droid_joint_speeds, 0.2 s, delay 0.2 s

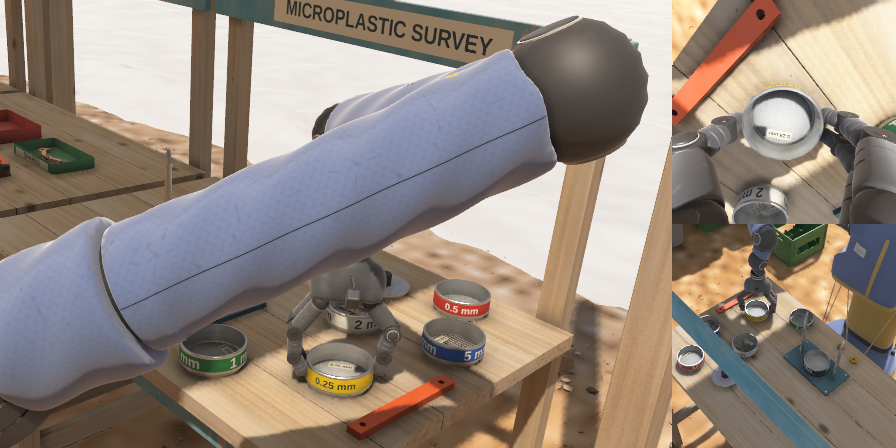R joints 130 40 -127 125 -66 19 38, 632 -221 37, 0 0 -100, -65 76 0, 98, tips 0 -63 177, 15 56 178, -15 59 178. Torso joints 468. Base. Camera -196 -837 652, 74 58 -36, 64 -76 9

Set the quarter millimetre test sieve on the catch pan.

[0.04, -0.02, 0.05, -0.01, -0.03, 0.07, 0.02, 0.46, 0.000, 0.000, 0.000, 0.000, -0.006, 0.002, 0.000, 0.000, 0.000, 0.000, 0.000, 0.000, 0.00]
